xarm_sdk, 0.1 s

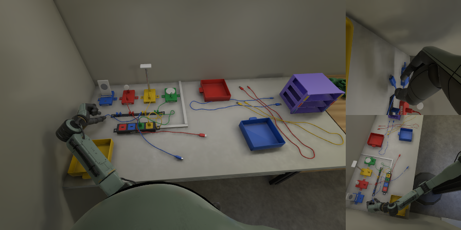R 735 192 37, 42 -61 -68, 86 51 6, 12, tips 19 34 148, 20 78 150, 8 52 90, -13 48 80. Base. Head -17 51. Camera 102 -22 720, 60 -18 -78, -29 -96 0
arm.set_servo_cartesian([735.3, 192.3, 36.5, 174.6, 47.1, 117.1])
arm.set_gripper_position(88)
arm.move_thumb(19.5, 34.1, 148.4)
arm.move_index(20.5, 77.9, 150.0)
arm.move_middle(8.2, 52.4, 89.9)
arm.move_ring(-13.4, 48.4, 79.5)
base.move(0.0, 0.0, 0.0)
head.move(-17.1, 51.5)

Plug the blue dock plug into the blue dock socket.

arm.set_servo_cartesian([734.9, 192.5, 23.8, 174.1, 47.9, 116.4])
arm.set_gripper_position(89)
arm.move_thumb(19.5, 34.2, 148.4)
arm.move_index(20.0, 78.3, 149.7)
arm.move_middle(8.1, 52.5, 90.1)
arm.move_ring(-13.4, 48.3, 79.7)
base.move(-0.2, 0.0, 0.0)
head.move(-16.9, 51.5)
